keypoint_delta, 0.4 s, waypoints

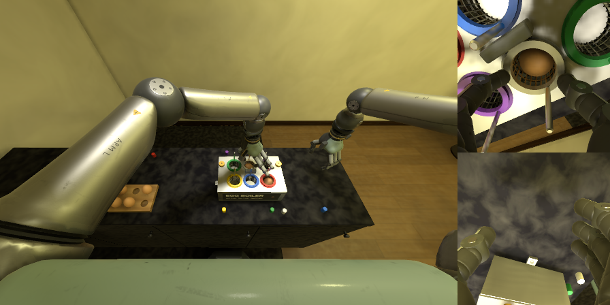R 427 583 426, 1 100 0, 42 -1 -91, 77, tips 0 -49 145, 23 46 147, 0 46 147, -23 47 146. L 99 593 412, 4 100 -4, -79 6 61, 47, tips 0 33 145, 23 -103 129, 0 -31 146, -23 -101 130. Base. Head 0 52. Camera 1612, 0 79 62, 100 0 0

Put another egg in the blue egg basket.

R500500500498500504502500496t500499500i500500500m500501500r500500500 L491441498493500505501500497t500503500i500500500m500497500r500497497 B500500500 E500500
